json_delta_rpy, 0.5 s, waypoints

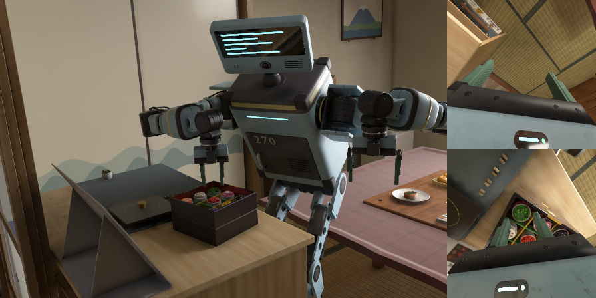R 441 -56 125, -1 -1 -100, -62 79 0, 49. L 355 445 188, 0 0 -100, -25 97 0, 110. Base. Camera 1525 824 613, -77 -59 -26, -59 80 -6

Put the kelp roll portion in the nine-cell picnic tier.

{"right": {"position": {"x": -8.8, "y": -73.8, "z": 41.6}, "rotation": {"roll": 0.1, "pitch": -0.2, "yaw": -12.0}, "grip": 0.53}, "left": {"position": {"x": 0.1, "y": 0.2, "z": 0.1}}}
